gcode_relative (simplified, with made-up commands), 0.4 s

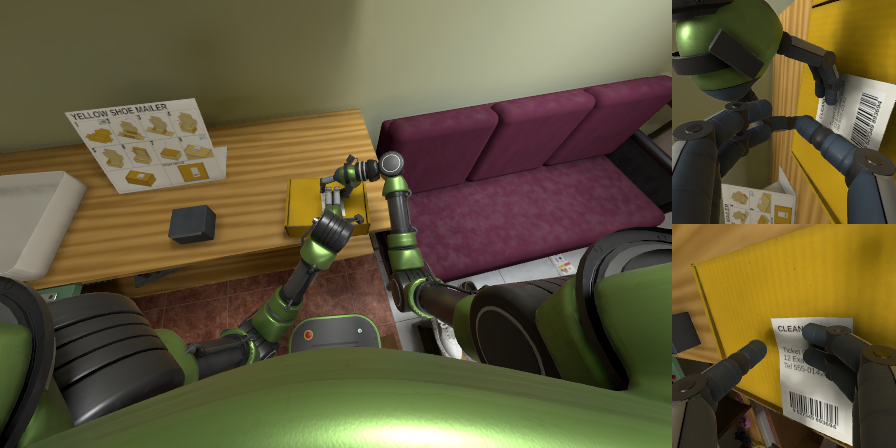R 580 -17 118, 10 55 -83, -6 -83 -56, 30, tips 0 -23 145, 12 24 147, -12 23 147. L 518 -27 180, 94 -6 -35, -35 1 -94, 19, tips 0 18 146, 12 -18 147, -12 -18 147. Base. Camera 121 -5 775, 45 -4 -89, -8 -100 0

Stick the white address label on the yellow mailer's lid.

T1 G91 G1 X0.0 Y0.0 Z0.0 A0.0 B0.0 C0.0 S43.1
T1 M100 (index) 0.0 -1.7 -0.8
T1 M100 (middle) 0.0 -1.1 0.0
T2 G91 G1 X-24.9 Y-1.4 Z-21.6 A0.5 B7.5 C0.1 S19.8
